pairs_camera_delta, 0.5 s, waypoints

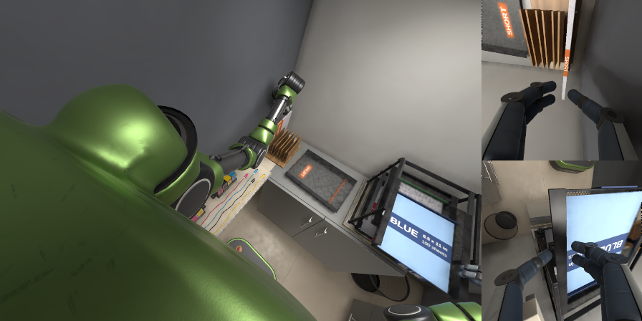R 742 375 514, -18 19 97, -74 -67 -1, 30, tips 0 -24 145, 12 23 146, -12 23 147. L 235 -280 899, 32 33 89, -73 -51 45, 17, tips 0 18 145, 12 -17 146, -12 -17 146. Base. Camera 922, 0 -55 -84

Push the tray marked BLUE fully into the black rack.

R: position x=-92 y=+78 z=-28 rotation rx=-0.4 ry=+5.8 rz=-2.3 grip=-1 thumb thumb_x=+0 thumb_y=+0 thumb_z=+0 index index_x=+0 index_y=+0 index_z=+0 middle middle_x=+0 middle_y=+0 middle_z=+0 | L: position x=+0 y=+0 z=-1 thumb thumb_x=+0 thumb_y=+0 thumb_z=+0 index index_x=+0 index_y=+0 index_z=+0 middle middle_x=+0 middle_y=+0 middle_z=+0 | base forward=+0 left=+0 turn_left=+0.0
